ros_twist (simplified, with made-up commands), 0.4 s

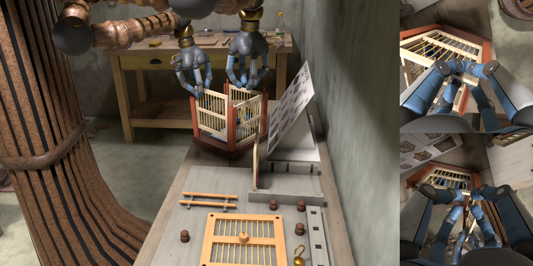R 639 32 294, -6 4 -100, -96 -26 5, 30, tips 0 -25 178, 24 0 178, 0 25 178, -26 0 178. L 465 125 231, 19 -10 -98, -93 -33 -15, 0, tips 0 7 178, 8 1 177, 3 -8 177, -6 -8 173. Camera 584 -1123 673, -9 89 -44, 100 7 -7

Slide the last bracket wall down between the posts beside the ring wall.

right_twist: {linear: {x: 0.011, y: -0.051, z: -0.024}, angular: {x: -0.03, y: -0.01, z: -0.45}}
right_gripper: {position: 0.025}
right_thumb: {thumb_x: 0.000, thumb_y: -0.010, thumb_z: 0.006}
right_index: {index_x: 0.016, index_y: 0.000, index_z: 0.007}
right_middle: {middle_x: 0.000, middle_y: 0.014, middle_z: 0.007}
right_ring: {ring_x: -0.003, ring_y: 0.000, ring_z: 0.008}
left_twist: {linear: {x: 0.000, y: 0.000, z: 0.000}, angular: {x: 0.00, y: 0.00, z: 0.00}}
left_gripper: {position: 0.000}
left_thumb: {thumb_x: 0.000, thumb_y: 0.000, thumb_z: 0.000}
left_index: {index_x: 0.000, index_y: 0.000, index_z: 0.000}
left_middle: {middle_x: 0.000, middle_y: -0.002, middle_z: 0.002}
left_ring: {ring_x: 0.000, ring_y: 0.000, ring_z: 0.000}
